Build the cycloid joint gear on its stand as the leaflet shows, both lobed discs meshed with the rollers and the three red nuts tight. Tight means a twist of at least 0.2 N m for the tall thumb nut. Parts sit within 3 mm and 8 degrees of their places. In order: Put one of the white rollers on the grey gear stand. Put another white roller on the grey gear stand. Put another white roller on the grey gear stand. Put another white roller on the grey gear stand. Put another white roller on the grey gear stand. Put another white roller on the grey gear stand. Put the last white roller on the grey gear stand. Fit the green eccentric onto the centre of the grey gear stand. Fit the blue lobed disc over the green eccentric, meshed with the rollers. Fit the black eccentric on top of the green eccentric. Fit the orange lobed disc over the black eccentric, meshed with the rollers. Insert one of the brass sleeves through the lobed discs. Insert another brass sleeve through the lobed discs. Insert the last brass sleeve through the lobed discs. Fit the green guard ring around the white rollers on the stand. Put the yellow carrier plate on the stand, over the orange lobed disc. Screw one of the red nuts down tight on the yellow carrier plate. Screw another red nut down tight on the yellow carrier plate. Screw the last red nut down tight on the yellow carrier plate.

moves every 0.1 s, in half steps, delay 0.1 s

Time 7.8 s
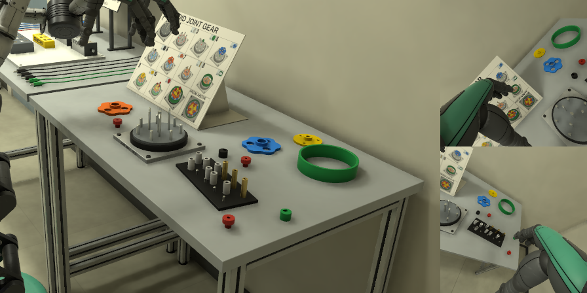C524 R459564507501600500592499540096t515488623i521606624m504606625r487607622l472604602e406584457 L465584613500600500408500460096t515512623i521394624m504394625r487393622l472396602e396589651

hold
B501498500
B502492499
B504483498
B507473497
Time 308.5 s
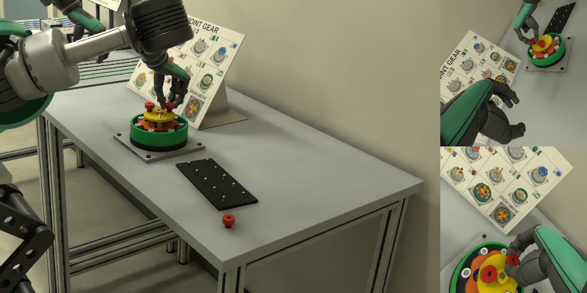C524 R477628596499600501583500556016t514532624i523560625m505564626r490543556l478542551e479554502 L417613639501600500400501509036t515479625i524428626m506428625r490460566l479461559e310578636

R504498497498622498500
R503498495498620500500e458510602
R503498493498608500500t509532486i497485494
R501498492498592500500
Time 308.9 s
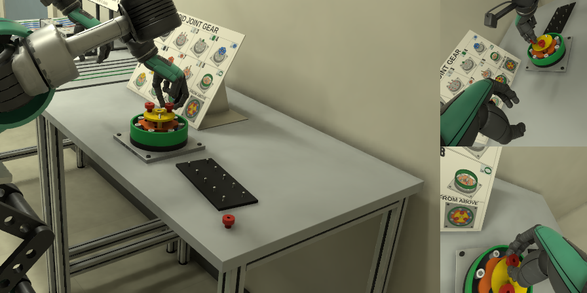C524 R478628597500600503598500480015t506532623i524558625m505565626r490543556l478542551e472555521 L417613639500600500400501509036t515479625i524428626m506428625r490460566l479461559e311578636

R499498492498578500500t515532486e468514554
R499498494496568503500t518532486m500480490e469510546
R497498494498560502500
R497498494498552502500t521532486
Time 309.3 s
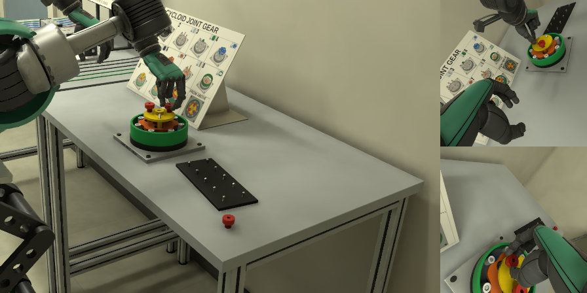C524 R479627596501600502577500437014t504532623i524558625m506565625r490543556l478542551e466558530 L417613639500600500400500509036t515479625i524428626m506428625r490460566l479461559e311578636

R497498494498534502500
hold
R489498492498504502500t501527487i498489495m499476489
Rt494515493i498487495m499484493
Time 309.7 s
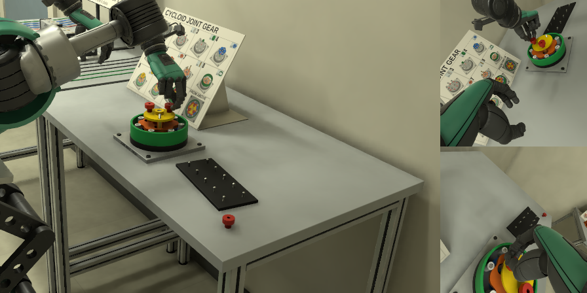C524 R481628595502600502567500425000t527550617i522554624m504557623r490543556l478542551e465560532 L418613638500600500400500509036t515479625i524428626m506428625r490460566l479461559e311578636

Rt494513494
Rt492506498i499492497m503493497r500499502l500500501
Rt492488504i501504500m501504500r500497504l501498503
Rt489475506i501513500m501512501r500498508l501498507
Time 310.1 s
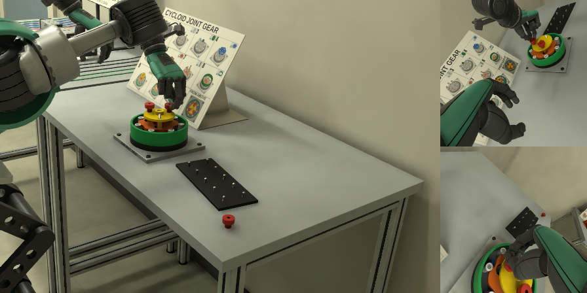C524 R480627595502600501566499425000t527550618i523557625m505558624r490542558l478541552e465560532 L417613638500600500400500509036t515479625i524428626m506428625r490460566l479461559e311578636

Rt488471507i501513501m501513502r500499505l500499504
Rt486466507i500510501m501510502r500500503l500499502
Rt484466506r500500502l500500502
Rt483469503m500501500
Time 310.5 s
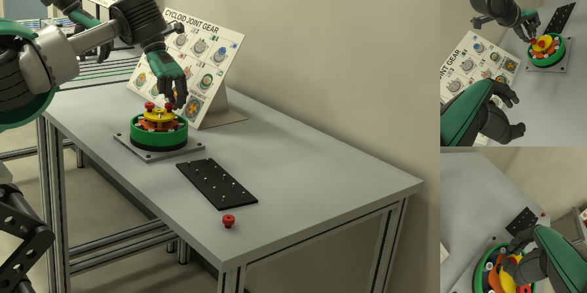C524 R479627596502600501567500425035t516521625i524570626m506571626r490540563l478539557e465560533 L417613639500600500400500509036t515479625i524428626m506428625r490460566l479461559e310578636

Rt495494500r500500502
Rt502508500r500500502l500500501
Rt505512500
R500498500500498500500t504509500
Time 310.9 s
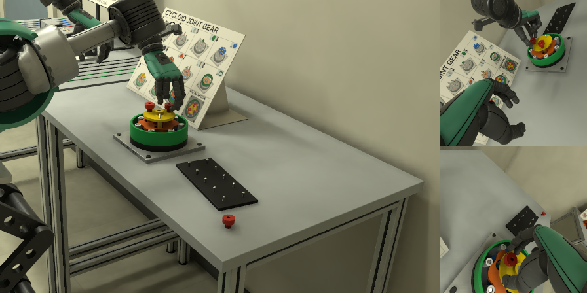C524 R478627596501600501567500426037t513518625i523570626m506571625r490540566l478539559e465560533 L417613638500600500400500509036t515479625i524428626m506428625r490460566l479461559e310578636

R500498500500494500500l501500501
R500498500500480500500
R500500498500464500500e509478478
R498500498500454500500
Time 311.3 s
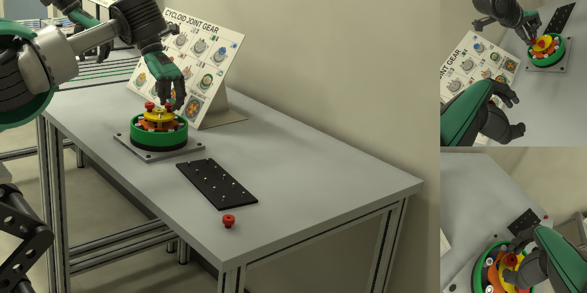C524 R478627596501600501576500435033t515523625i523571626m506571625r490540566l479539560e466558531 L417613639501600500400501509036t515479625i524428626m506428625r490460566l479461559e310578636

R500498498500454500500
R498498500500468500500
hold
R500500500
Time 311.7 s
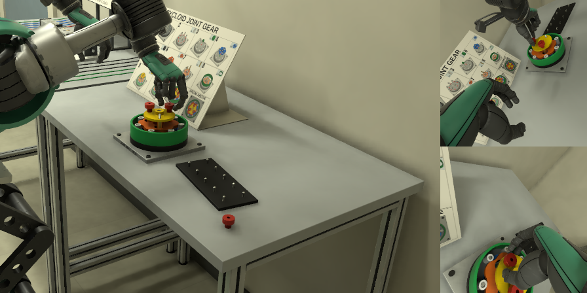C524 R478627596501600501589500454033t515523625i523571626m506571625r490540566l479539560e468556527 L417613638501600500400501509036t515479625i524428626m506428625r490460566l479461559e310578636

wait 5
R500500498
hold
hold
R500498500
Rt500506500i500494500m500495500
hold
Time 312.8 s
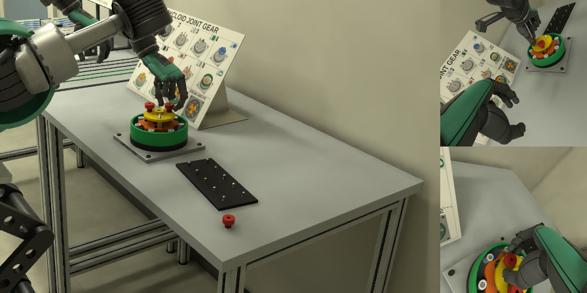C524 R478627595501600501589500454033t515523625i523570626m506571625r490540566l479539560e468556526 L417613639501600500400501509036t515479625i524428626m506428625r490460566l479461559e310578636

Rt500506500i500494500m500495500
Rt500505500i500494500m500495500
Rt500503500i500494500m500495500
Rt500500499i500499500m500495500
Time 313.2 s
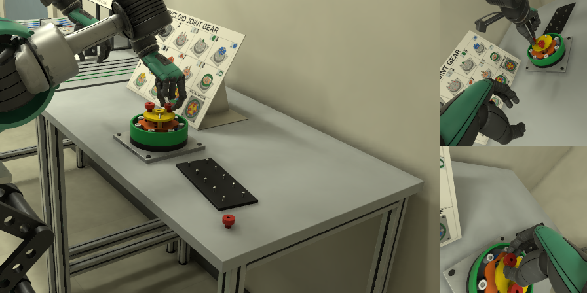C524 R478627595501600501589500454021t515529625i524564626m506565626r490540566l479539560e468556527 L417613639501600500400501509036t515479625i524428626m506428625r490460566l479461559e310578636

Rt501513496i499493497m500495497r500500499l500500499
Rt503527491i498487495m499490495r500500497l500500497
Rt503530488i498485494m499489494
Rt503526491i498487496m500490496r500500497l501500497
R500498498500502500500r500500497l501501498
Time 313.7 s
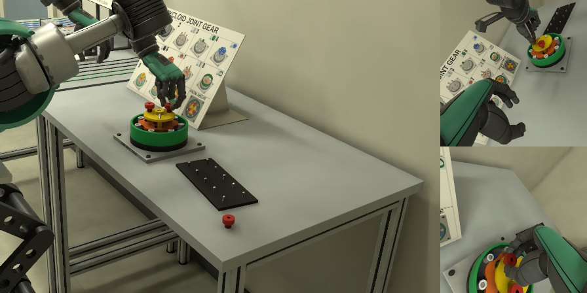C524 R478627596501600501589500454017t515531624i524562626m505563625r490540564l479539557e468556527 L417613639501600500400501509036t515479625i524428626m506428625r490460566l479461559e310578636

R500498498500508502500i497486495r500500497l501501498
R500498500500520502500r500500497l500500498
R500498500500538500500
R500498500500550500500m499489495r500501497l500500498
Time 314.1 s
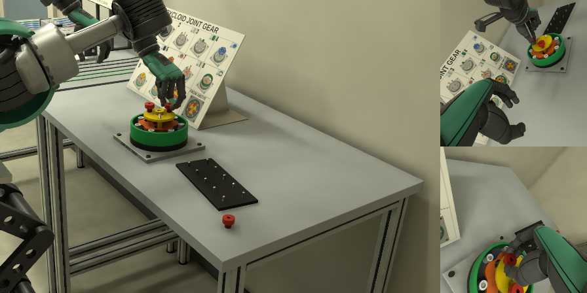C524 R478627596500600501584501446017t514531624i524562626m507563625r490540560l479540554e467557529 L417613639500600500400501509036t515479625i524428626m506428625r490460566l479461559e310578636

R500498498500552500500
R500498498500550500500t508528489i497486495m499486494r500501498l500501498
R497498496500554500500t511531487i497485494m499484492r499501498e490536526
R497498496500556500500t513534485i496484494m499482492e494548523
